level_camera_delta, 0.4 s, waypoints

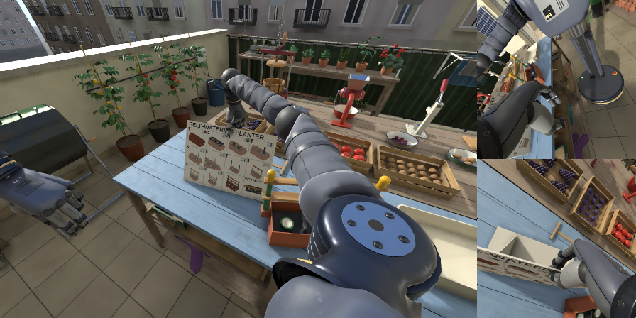R -35 427 681, -25 87 -42, 49 49 72, 0, tips 14 35 125, 22 47 123, 7 51 125, -10 43 56, -22 41 51. L -376 367 206, 0 100 0, -98 0 19, 31, tips 16 -24 125, 24 -70 126, 6 -70 125, -10 -40 66, -21 -39 59. Base. Head -46 40. Camera 682, 0 65 76, 100 0 0

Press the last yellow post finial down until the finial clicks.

R501501501500513500501t502510497i499496498m499495497r499500499l501499501 L500500499500500500501i500500500m500500500r500500500l500500499 B500500500
